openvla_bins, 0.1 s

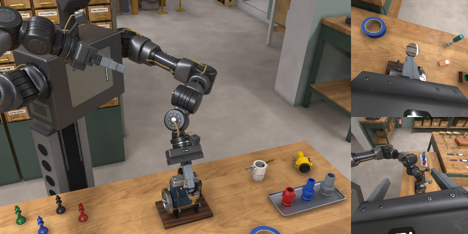R -173 -148 966, 80 26 53, 46 30 -84, 110. L 48 214 1090, 21 97 -14, -95 16 -28, 0. Camera 927, 1 -85 -53

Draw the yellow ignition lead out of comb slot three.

128 128 128 128 128 128 255 127 124 127 128 128 128 1
